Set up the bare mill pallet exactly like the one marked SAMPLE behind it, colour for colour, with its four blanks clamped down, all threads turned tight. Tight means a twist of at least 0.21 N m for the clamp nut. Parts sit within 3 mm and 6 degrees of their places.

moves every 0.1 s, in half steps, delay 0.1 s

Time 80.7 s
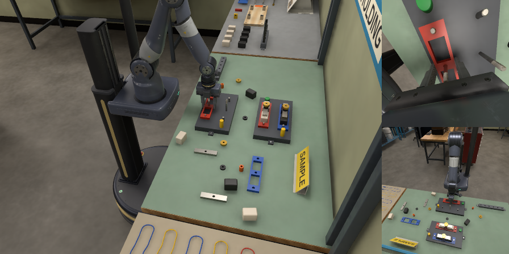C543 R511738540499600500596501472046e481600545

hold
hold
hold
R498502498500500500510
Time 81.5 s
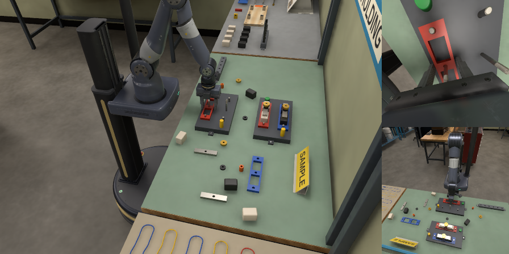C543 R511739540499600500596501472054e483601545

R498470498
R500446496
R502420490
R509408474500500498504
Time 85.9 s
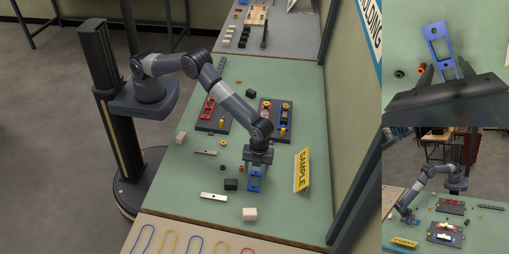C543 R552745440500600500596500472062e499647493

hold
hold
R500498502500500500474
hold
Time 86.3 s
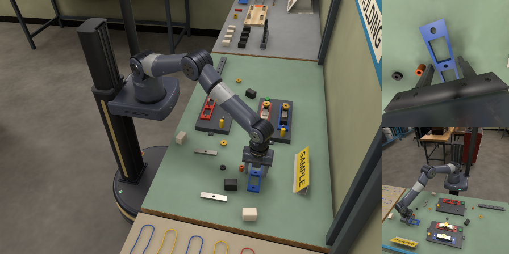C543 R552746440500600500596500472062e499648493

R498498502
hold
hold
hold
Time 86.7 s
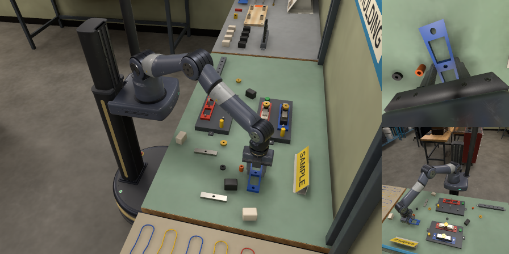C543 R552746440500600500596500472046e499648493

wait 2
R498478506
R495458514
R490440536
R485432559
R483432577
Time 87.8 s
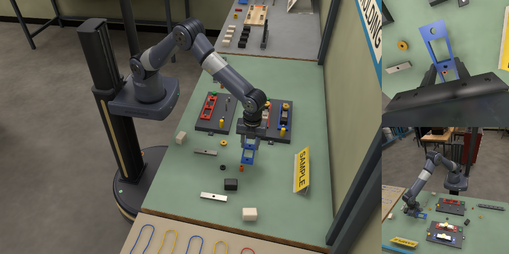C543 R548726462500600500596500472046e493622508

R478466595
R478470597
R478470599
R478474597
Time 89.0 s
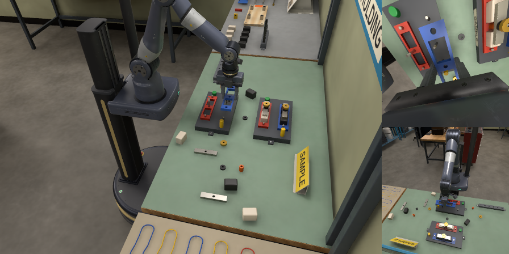C543 R533714526500600499596500472046e474597543

R493526528
R498516508
hold
hold
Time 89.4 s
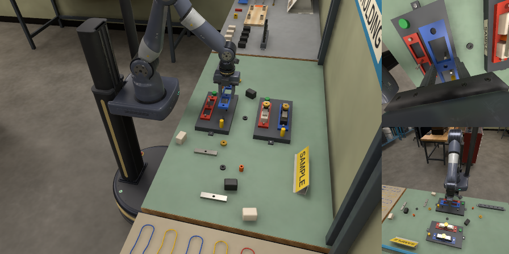C543 R531719534500600500596500472046e476597546

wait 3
R500498498
hold
R498498498
hold
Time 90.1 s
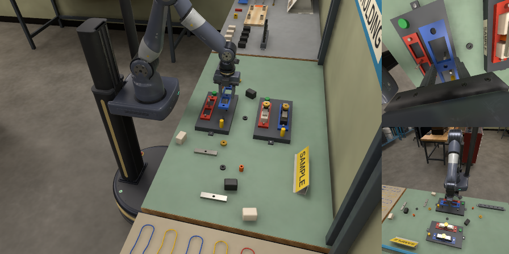C543 R532719533500600500596500472046e476597546

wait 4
R500506502
R500512504
R500514502502500500500
R498514500
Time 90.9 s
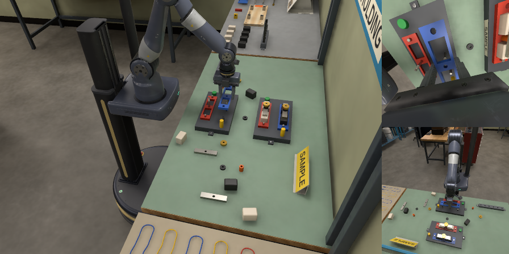C543 R532720534500600500596500472046e477598545

R498518500
R498524500
R498530500
R500536500
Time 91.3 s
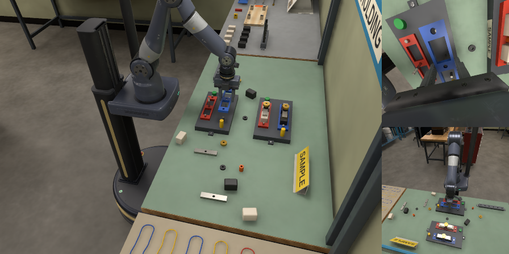C543 R532725534500600501596501472046e480599545

R500534500
R498528500
R498520500
R498514498
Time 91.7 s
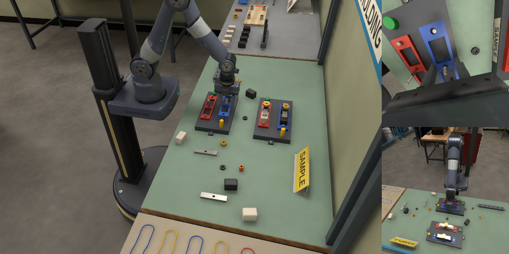C543 R532732534500600501596501472046e486603543

R498516498
R498518500
R498520500
R498522500
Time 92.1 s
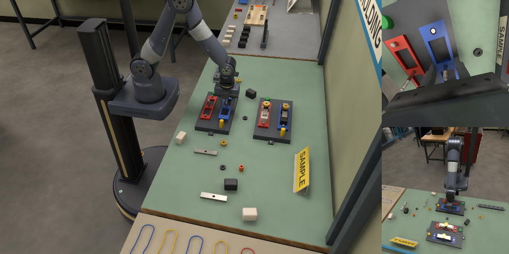C543 R532736534500600501596501472046e489605543

R498512500
hold
hold
hold
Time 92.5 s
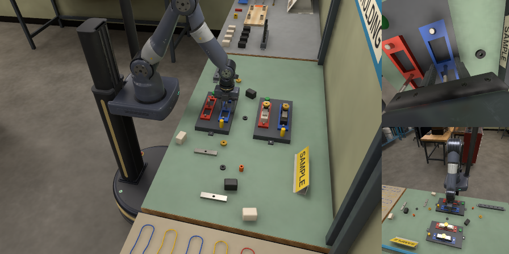C543 R532739534500600501596501472046e491606542

R498500500500500500510
R500500500500500500508
hold
R498500500
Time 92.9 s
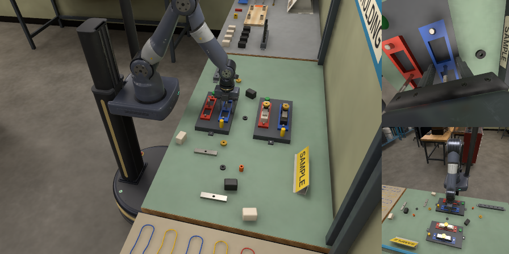C543 R532740534499600501596501472054e491607542

R498498500
R498482498
R498464494
R501452468
R503448436498496498494
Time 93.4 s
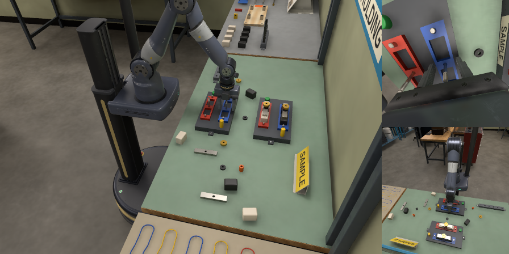C543 R532736534499600501596501472054e489605543

R504456412498494498500
R506468402500494500488
R506478398500496502500
R506484396498494500494
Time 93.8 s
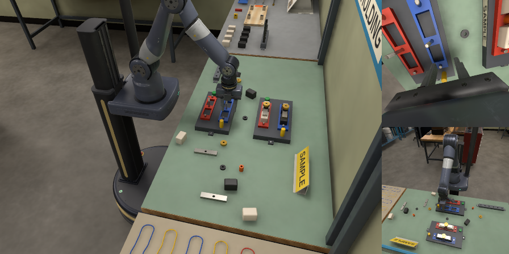C543 R533727516500600501597500476040e483602536

R507488394498494500500
R507492394498494500500
R507496394498494500500
R507498394500494500500
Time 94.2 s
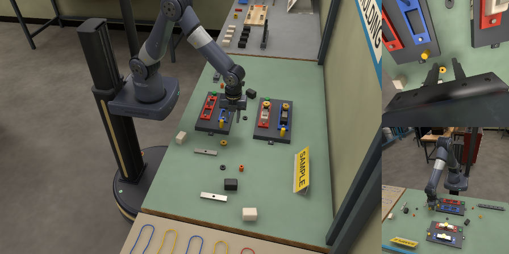C543 R535724494500600500598500480034e483606526

R507504394500494500500
R507508394498494500500
R506512398498494500500
R506518400498494500500
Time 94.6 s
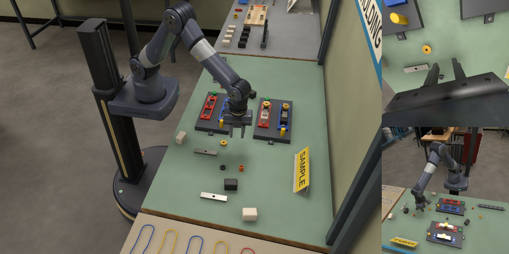C543 R537725470500600501599500484034e486613513

R506528404498494500500
R504536416
R502536446500498500500
R501530474
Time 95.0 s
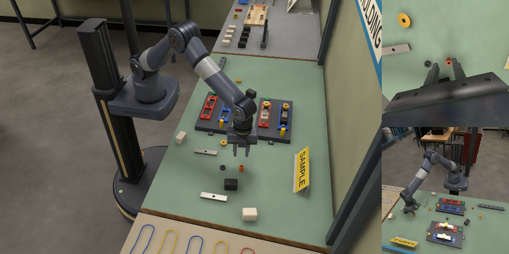C543 R538731449500600500599500488034e489626501

R500518492
hold
hold
hold
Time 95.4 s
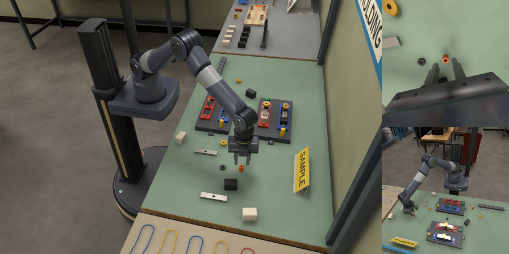C543 R539736446500600501599500489034e491630498

hold
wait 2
R498496504
hold
hold
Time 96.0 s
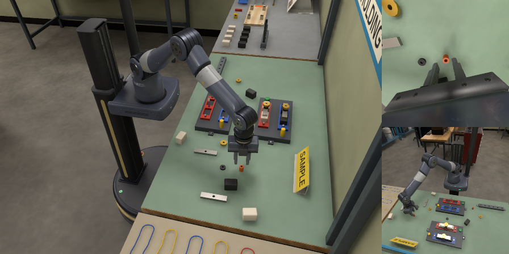C543 R539735446500600500599500489034e491630498

hold
R500514500
R500530498
R500536500
R498532502
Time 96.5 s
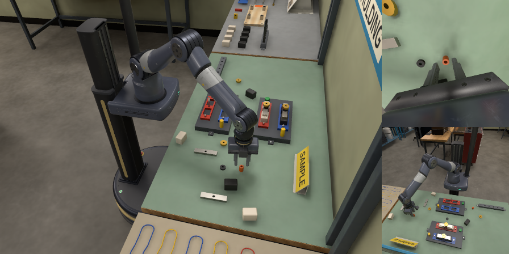C543 R539739446500600500599500489034e491632497

R498524502
R498516500
hold
hold
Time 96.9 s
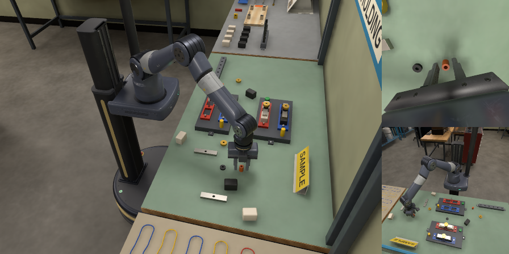C543 R539745446500600501599500489034e493635496

R498498502498500500475
hold
hold
hold
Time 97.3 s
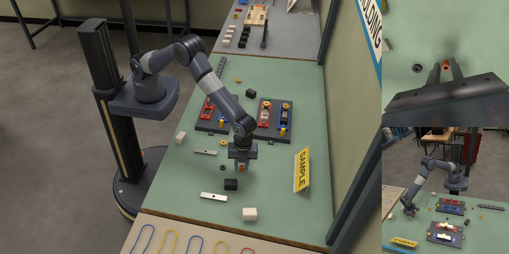C543 R539745446500600500599500489023e493635496

hold
hold
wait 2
R500480508
R497462520500498500500
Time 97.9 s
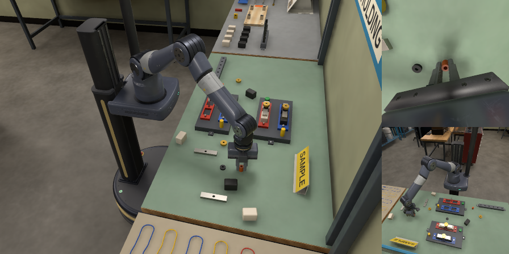C543 R539744446500600500599500489017e493635496

R494446546500496500500
R493438570500496500500
R492438586500496500500
R492446592502494500500
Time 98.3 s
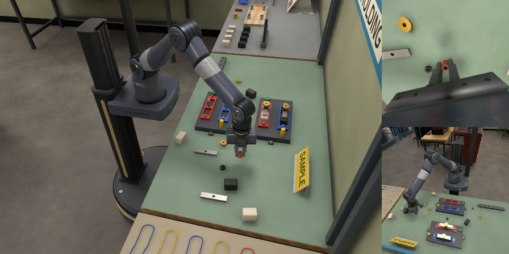C543 R538732457500600499600500491017e490624503

R492450594502494500500
R490454596502494500500
R490458598502494500500
R492462600502494500500
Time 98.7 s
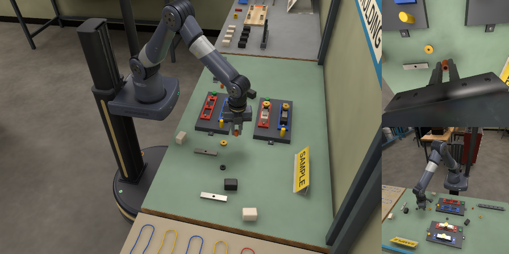C543 R536721481501600500600499497017e483608520

R492466600500494500500
R492468602500494500500
R492470602502494500500
R492474600502494502500
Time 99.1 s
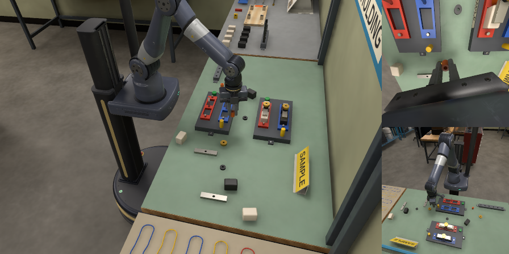C543 R534714500501600499600499501017e478601531

R492478604502494502500
R490484604502494500500
R490496600
R492508588502496500500
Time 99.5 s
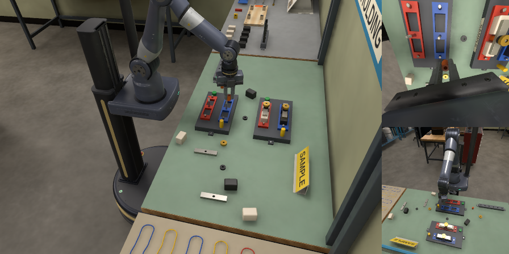C543 R532710523500600499600500505017e472596542

R496518558
R499524528
R500518510
hold
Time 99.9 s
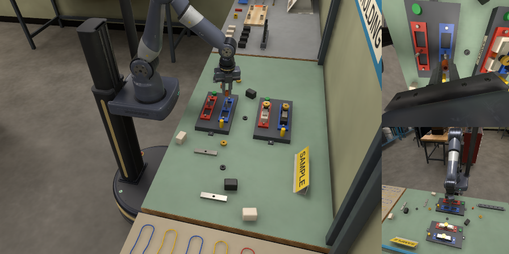C543 R532715534500600500600500506017e472596546

hold
R498498500
hold
R498500500
R498500498
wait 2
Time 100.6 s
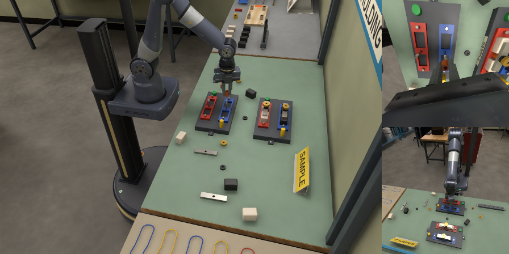C543 R532715534500600500600500506017e473596546

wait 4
R498508500
R498516502
R500520502
R500520500
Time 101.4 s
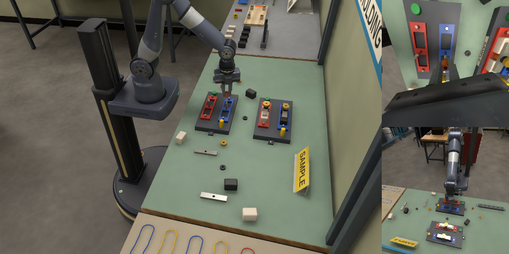C543 R531717534500600500600500506017e474596546

R498516498
R498510498
R498508500
R498510500
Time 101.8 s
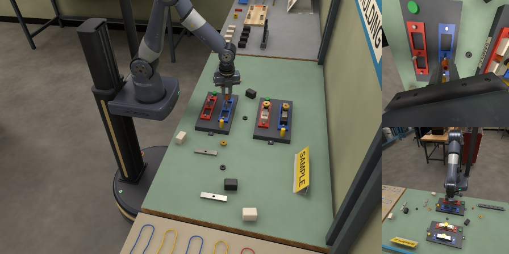C543 R531720534500600500600500506017e477598545

R500514500
R500516500
R500520500
R498526500
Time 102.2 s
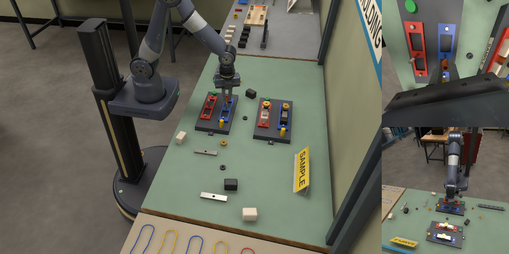C543 R532723534500600500600500506017e479599545

R498530498
R498530498
R498530500
R498528500
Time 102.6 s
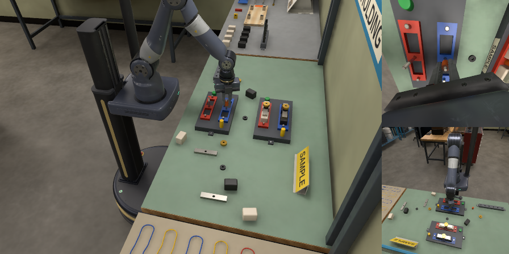C543 R532730534500600500600500506017e484601544

R498522500
R498518500
R498510500
hold
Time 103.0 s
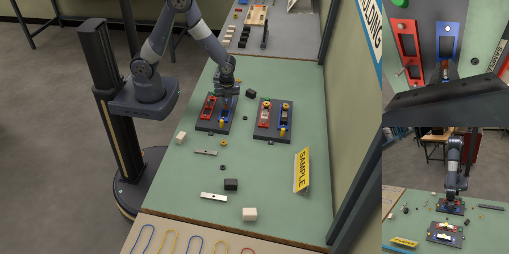C543 R531735534500600500600500506017e488604543

hold
R500502500500500500510
R500502500500500500509
hold
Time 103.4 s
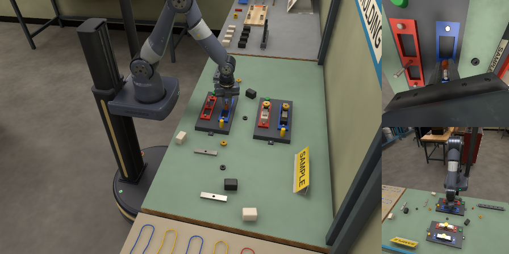C543 R531735534499600500600501506023e488604543

hold
R498488498
R498472498
R498470500
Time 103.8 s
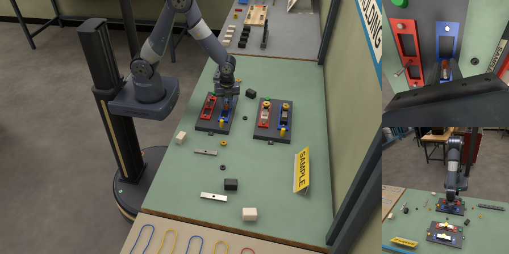C543 R532734534500600500600500506026e488604543

R498482500
R500474502500498500500
R502444504500492500500
R515424517500484498507
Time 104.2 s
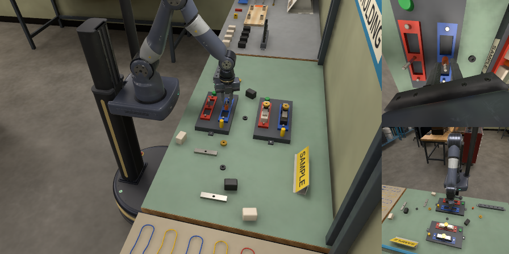C543 R532727534500600500600500508026e483601544

R537426536500478500500
R556442554500470500510
R567468565500466500500
R573490571500464500507
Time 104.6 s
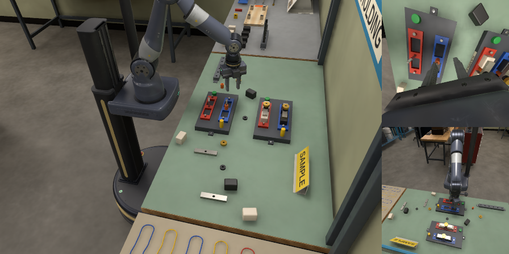C543 R541713543500600500596500527041e477597549

R575510571500464500500
R571526569500464500500
R565542563500466500500
R558558555502468500500
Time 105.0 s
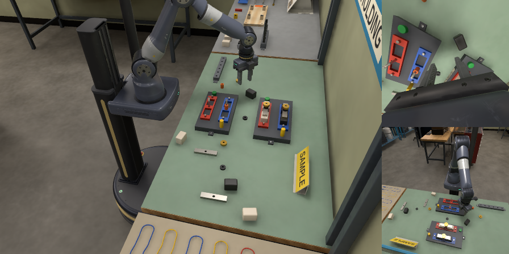C543 R557716559500600499585501552048e489604555

R544572542502472498500
R529568527500480498500
R513552513500488498500
R504530502
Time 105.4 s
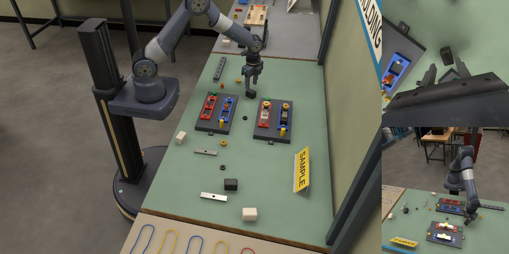C543 R566731567500600499574501567048e502615560

R498512498
hold
hold
hold
hold
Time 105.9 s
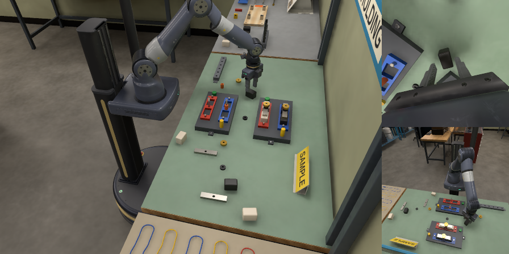C543 R566734567500600500574500568048e504617561

hold
R498498498
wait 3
R500512500500502500500
R502526500
R500532500500502500500
R498530500
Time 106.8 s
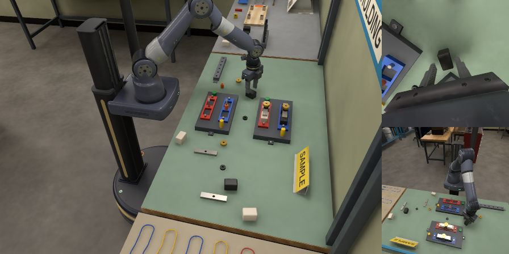C543 R567736567500600500574500567048e506619561

R498522498
R498512498
R498504498
hold
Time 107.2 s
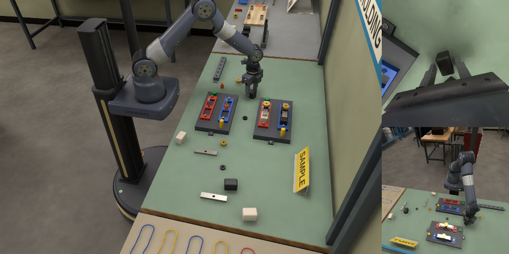C543 R567742567500600500575500566048e508621561

hold
R498498500500500500474
hold
hold
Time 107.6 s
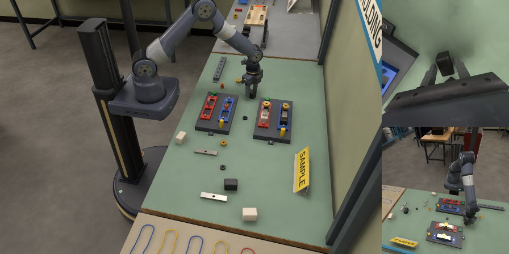C543 R567742567500600500575500566041e508621561

hold
hold
hold
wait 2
R492482494500508500500
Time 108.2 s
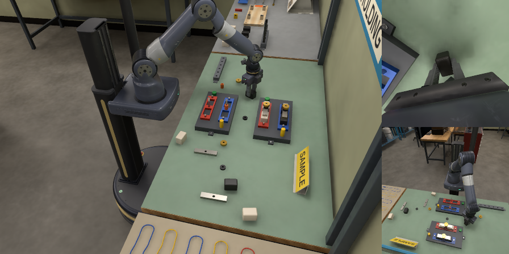C543 R567742567500600500575500566031e508621561

R483462487500520500500
R463442472502536500500
R444434458502550500500
R432434449500562500500
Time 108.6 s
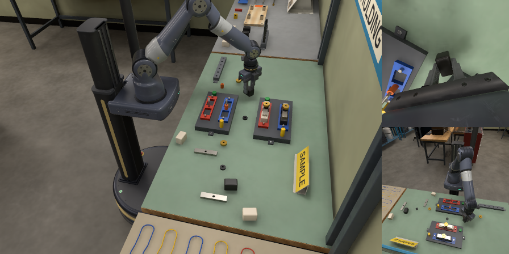C543 R561733563500600500587500550031e503616559

R428442447500568500500
R422450441500568500500
R421462439500566500500
R424484443500558500500
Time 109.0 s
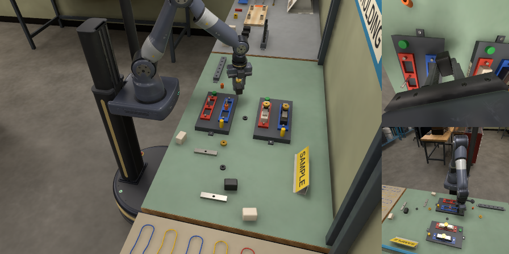C543 R545721551501600500600499502031e488603553

R436506453500544502500
R459520468500528502500
R483526485500512500500
R494518496500504500500
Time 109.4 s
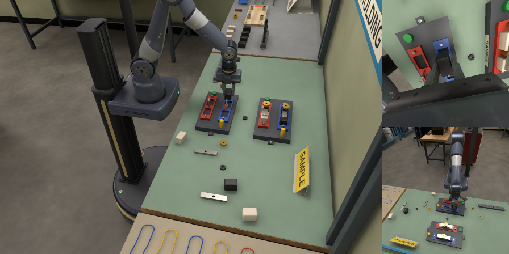C543 R534723542500600500596500473031e480599549

hold
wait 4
R500500500
hold
hold
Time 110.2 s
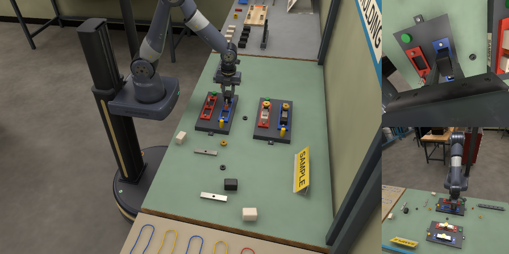C543 R534725542500600500596500472031e481600548

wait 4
R498510498
R496520498500500502500
R496526500
R498524500
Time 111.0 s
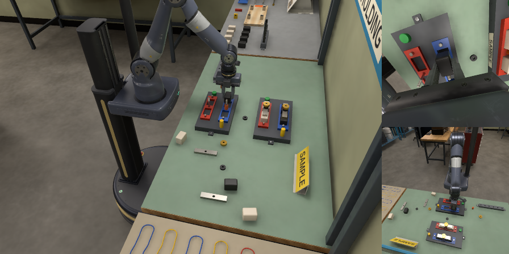C543 R534727542499600500596501472031e483601548

R500518500
R500512500
R498508500
R498508498
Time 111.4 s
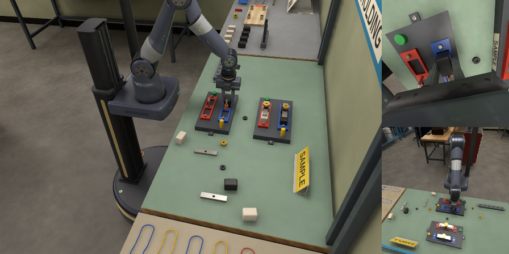C543 R534732542499600500596501472031e487603548

R498510498
R498510500
R498508500
R500508500
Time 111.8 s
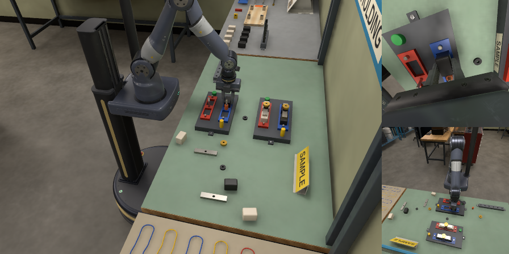C543 R534734542499600500596501472031e489604548

hold
hold
hold
R498500498500500500510
